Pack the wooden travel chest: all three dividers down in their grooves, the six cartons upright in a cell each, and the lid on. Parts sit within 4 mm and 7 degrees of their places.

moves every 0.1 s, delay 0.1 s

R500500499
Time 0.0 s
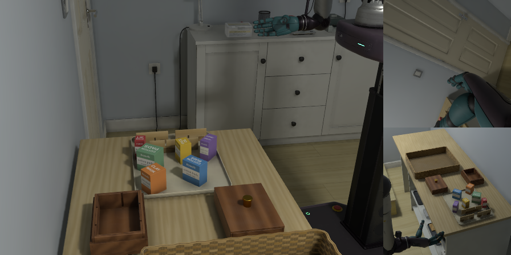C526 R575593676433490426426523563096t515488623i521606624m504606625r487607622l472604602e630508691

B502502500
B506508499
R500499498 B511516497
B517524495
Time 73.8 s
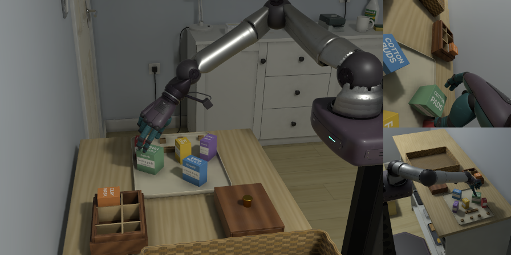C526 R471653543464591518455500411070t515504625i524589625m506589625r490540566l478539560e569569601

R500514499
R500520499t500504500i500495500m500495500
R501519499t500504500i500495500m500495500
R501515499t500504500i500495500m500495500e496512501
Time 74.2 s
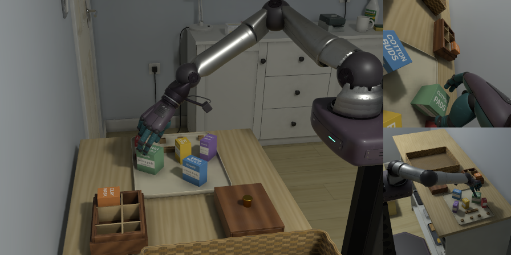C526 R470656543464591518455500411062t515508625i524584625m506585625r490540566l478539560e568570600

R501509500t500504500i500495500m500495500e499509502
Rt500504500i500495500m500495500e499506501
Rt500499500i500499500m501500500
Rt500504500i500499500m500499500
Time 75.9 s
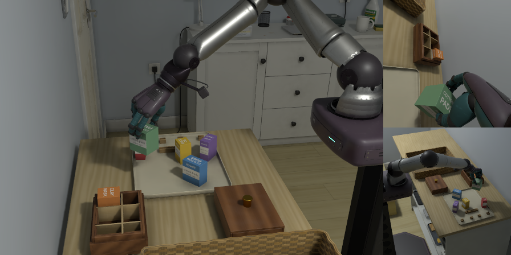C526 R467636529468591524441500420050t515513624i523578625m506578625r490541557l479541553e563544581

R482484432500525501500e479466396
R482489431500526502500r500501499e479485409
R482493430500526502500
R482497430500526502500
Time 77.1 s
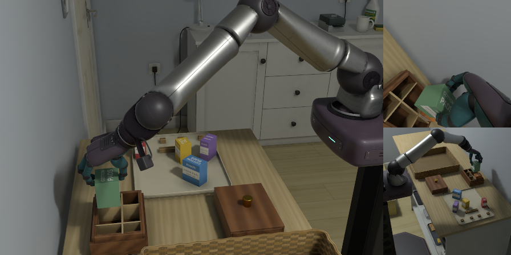C526 R451639469493591541401500483050t515513624i524578625m506578625r490543556l478542551e540550510

hold
R501504500
hold
hold
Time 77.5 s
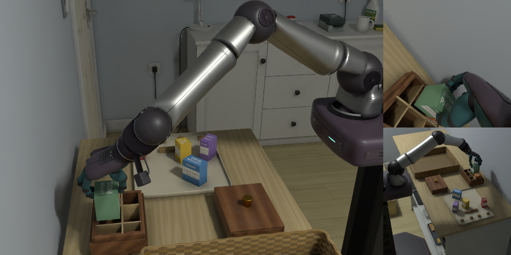C526 R451645468494591541401500485050t515513624i524578625m506578625r490543556l478542551e538554507

hold
R501500502
R501502502
R501505502500501500500
R501506502
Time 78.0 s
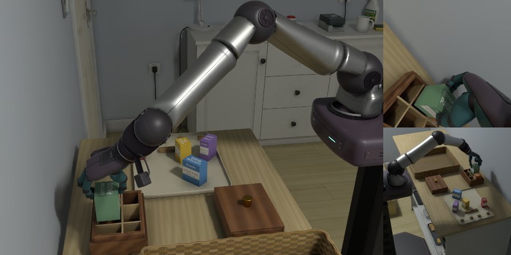C526 R451645468494591541401500485050t515513624i524578625m506578625r490543556l478542551e538554507

R501506501
R501506502t502512499m499494499
R501506501
R501506501
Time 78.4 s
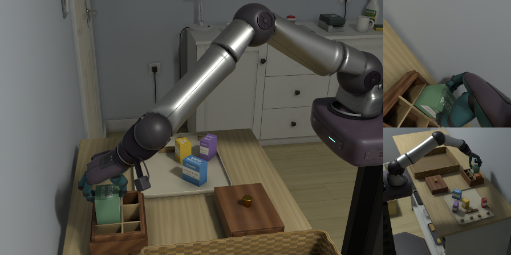C526 R451648468494591541401500486050t516512625i524578625m506578625r490543556l478542551e538556507

R501506501
R501506501
R501506501t500513499
R501506501
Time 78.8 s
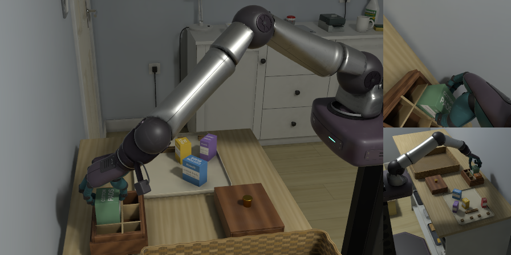C526 R451650468494591541401500486050t516512625i524578625m506578625r490543556l478542551e537557506

R501506501
R501506501
R501506501
R501506502
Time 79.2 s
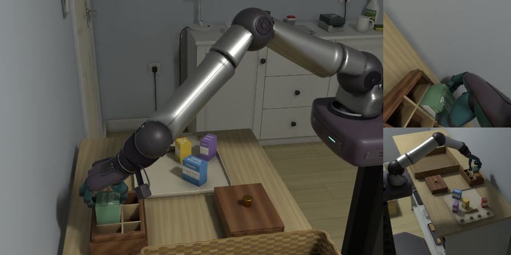C526 R451652468494591541401500486050t516513625i524578625m506578625r490543556l478542551e537558505

R500506502t499513499
R501506502
R501507501e496508502
R501507501e496508502
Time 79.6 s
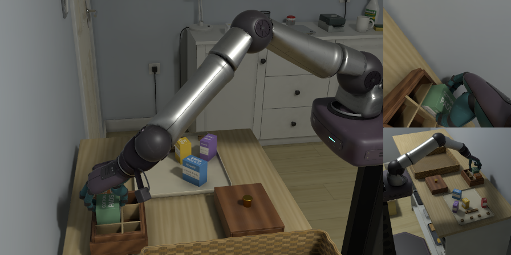C526 R451654468494591541401500486050t515513625i524578625m506578625r490543556l478542551e537559505

R501507501e497508501
R500506501e498507499
R501505501t500506500i500497500m500497500e498506499
R501505501t501500500i500499500m500499500e498505499
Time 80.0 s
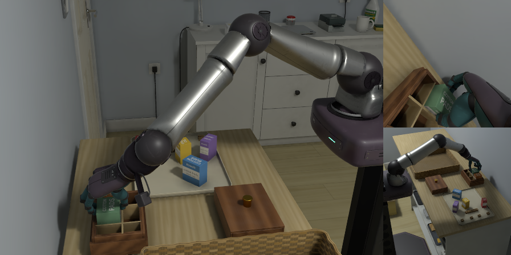C526 R451657468494591541401500486050t515512625i524578625m506578625r490543556l478542551e536561505

R501504501t500498500i500502500m500502500e499504499
Rt500496500i500504500m500504500e499503499
Rt500493500i500509500m500510500r500499502l500499501
Ri500510500m500508500r500497503l501497503
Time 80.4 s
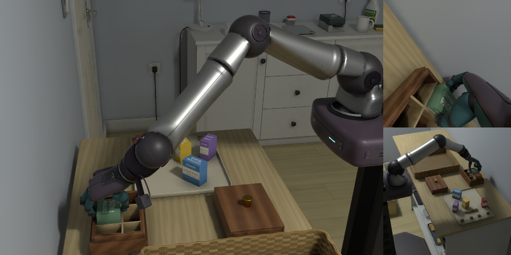C526 R451658468494591541401500486057t515509625i524580625m506581626r490543556l478542551e535562505

Rt500498500i500508500r500498506l501498505
Ri500502500r500499504
Rt500502500i500499500r500500503l500500502
Rr500500502l500500502
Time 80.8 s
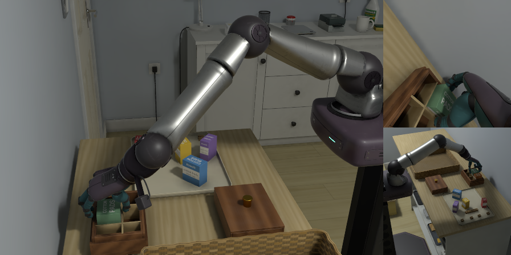C526 R451659468494591541401500486068t515505625i524589625m506588626r490540561l479539555e535562505

R501495501r500500502
R501489501r500500502
R504480507498502500500t500503500i500497500m500497500r500500503l501500503
R508470517495506500500
R515468532491512505500t500501500i500499500m500499500
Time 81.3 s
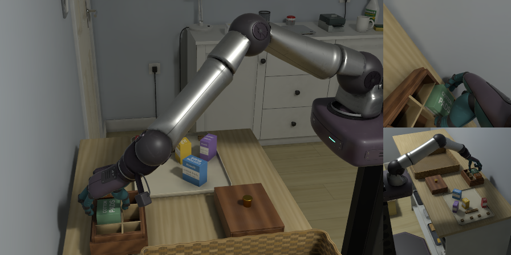C526 R451656468494591541401500486066t515507625i524587625m506587626r490540564l479539558e536560506

R523472547486518512500t500505500i500497500m500497499r500500499l500500499
R530481558481522518500t500500499i500499500m500499500r499500500l500500499e528447523
R534488565478524521500t500505500i500496500m500496500r500500499e530452522
R536493568476524521500t500499500i500501500m501500500r500500501l500500501e527460524
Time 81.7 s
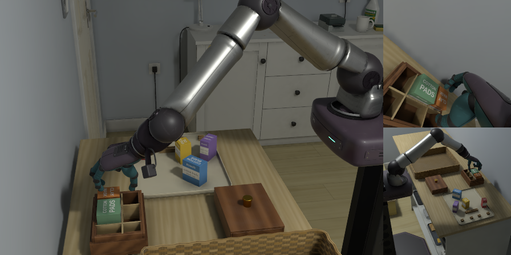C526 R457647480490595529401489503058t515510625i524584625m506584625r490540565l479539559e542545513

R537496568475523519500i500501500e523468527
R538498568474522517500m500502500e518474533
R537499569474522515500
R537500568475522512500
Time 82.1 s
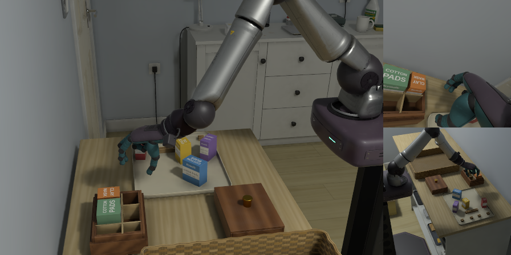C526 R466646498475596511408473530059t515510625i524584625m507584625r490540566l479539560e550533521

R536501567476522509500e512491557
R535501566477522506500e514496569
R534501566479523502500e518500576
R533501566482524497500e524500573
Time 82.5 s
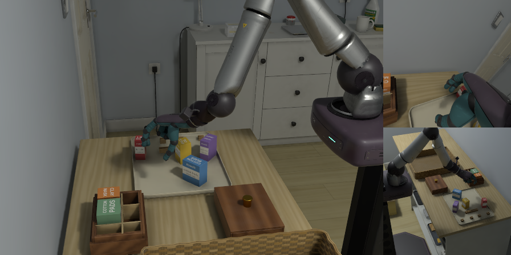C526 R478646522462592490425475561060t515510625i524584625m506584625r490540566l478539560e554529539

R532502565485525491500e529499563
R531506563488525489500e527498546
R530510559491524491500e521499531
R525513547493520495500e511502521
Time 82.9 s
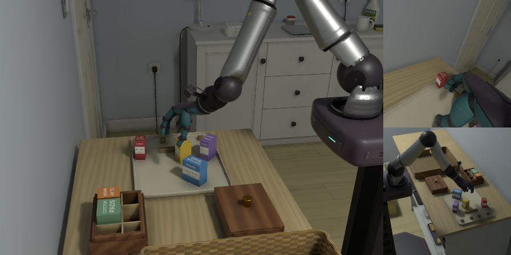C526 R489647544464592484444493583060t515510625i524584625m506584625r490540566l479539560e562529560

R518515532496514498500
R511513518498508500500
hold
R503504503
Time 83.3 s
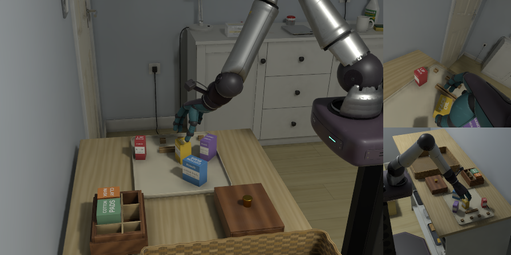C526 R495651556465592485460500592060t515510625i524584625m506584625r490540566l479539560e565530566

hold
hold
hold
R500502500e499504505
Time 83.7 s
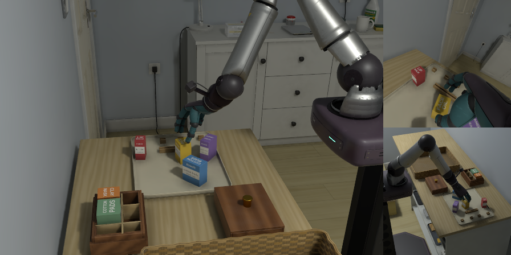C526 R496653557464592485461500592060t515510625i524584625m506584625r490540566l479539560e564531567

R500507500t500505500i500495500m500495500e497510511
R501514500e493519519
R501519500i500495500m500495500e491525524
R501518500t500504500i500495500m500495500e491525524
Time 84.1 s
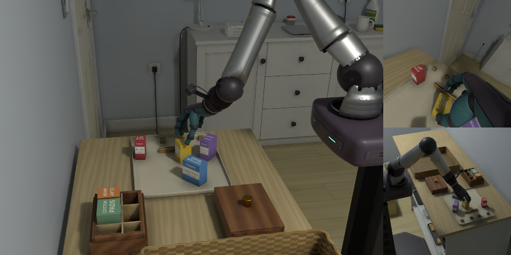C526 R496655557465592485461500592051t515514625i524580625m506580625r490540566l479539560e563534569

R501515500t500504500i500495500m500495500e493522519
Rt500504500i500495500m500495500e497514512
R501504500t500504500i500495500m500495500
Rt500501500i500499500m500499500
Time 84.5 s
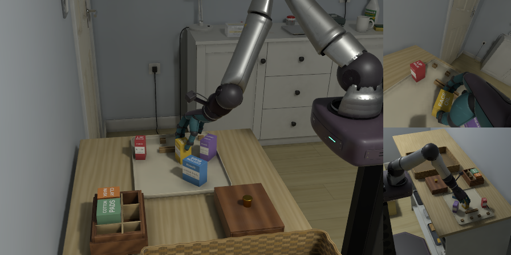C526 R495660557464592485461500592043t515517625i524575625m506575626r490540566l479539560e561541576

Rt500505499i500498500m500498499r500500499l500500499
Rt500510498i499497499m500496498r500500497l501500497
Rt500512498i499495499m500495498
Rr500500497l501501497
R501499500t501511498i500493499m500494499r500500497l501501497
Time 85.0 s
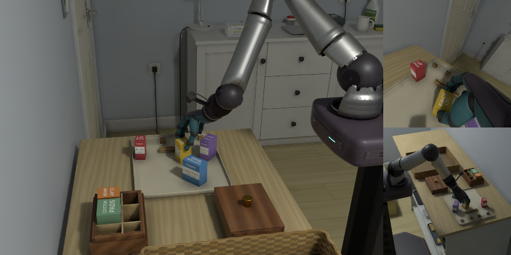C526 R495660557464592485461500592041t515518624i524574625m506574625r490540564l479539557e561542576

R501494500e504497502
R500486499r500500497l500500498e509494504
R498473494e514488503
R495464487500501500500t501512498i499494499r500501497l500500498e515481494
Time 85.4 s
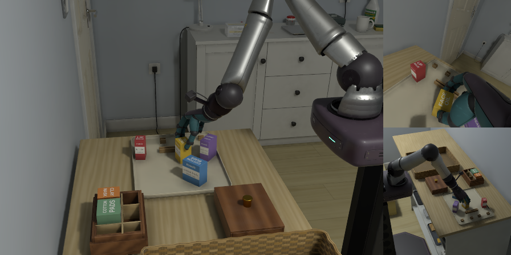C526 R495659557464592485461500592041t515518624i524574625m506574625r490540560l479540554e562541577

R489460474500502500500e507479483
R482462461500504500500e496484474
R477470450500505500500r500501498l500501499
R475478443500506500500
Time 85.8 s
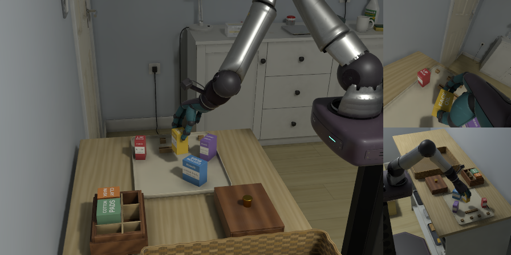C526 R493649552464592486463500593041t515518624i524574625m506574625r490541558l479540553e565535573

R474485440500506500500
R474490439500506500500r499501499l500501499e464516466
R473494438500506500500e464517460
R473497438500506500500
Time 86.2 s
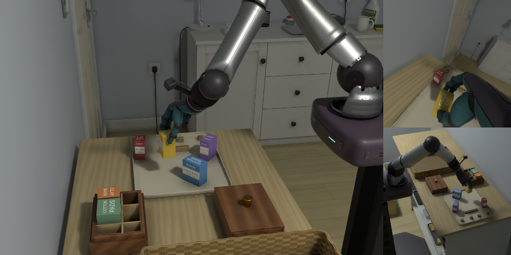C526 R483641532463592489470500595041t515518624i524574625m506574625r490542556l478541551e555537562

R473499438500506500500
R473500438500506500500
R473501439499506500500
R473502440499506501500e472531453
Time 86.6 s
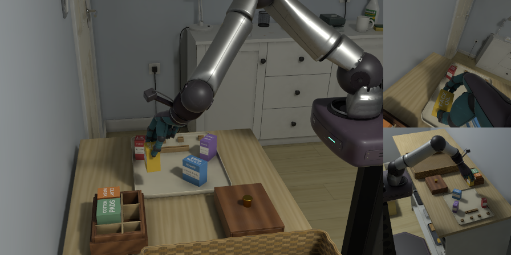C526 R474641511463592491476500597041t515518624i524574625m506574625r490542556l478542551e544543548

R475503443500505501500e475532454
R479505449500505500500e479532456
R485507462
R490508475
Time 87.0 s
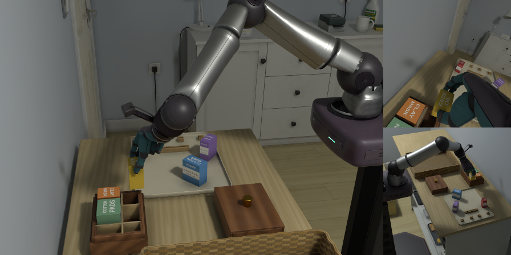C526 R465642492462592493483500598041t515518624i524574625m506574625r490542556l478542551e536553533

R495506488500501501500
hold
hold
R501499500
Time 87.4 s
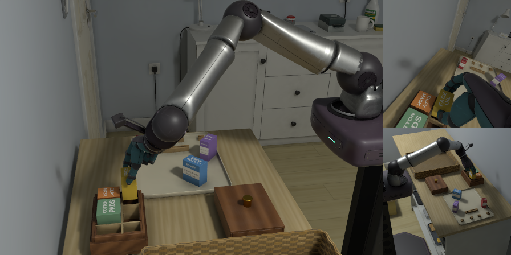C526 R463644486462592494485500599041t515518624i524574625m506574625r490542556l478542551e534558526

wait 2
R501500501
R501502501500501500500
R501504500
R501505500
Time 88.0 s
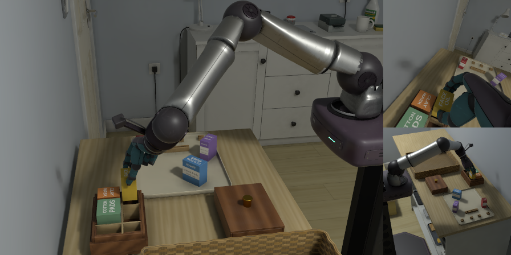C526 R463645486462592494485500599041t515518624i524574625m506574625r490542556l478542551e533558526

R501506500
R501506501501500499500
R501506501
R501506501
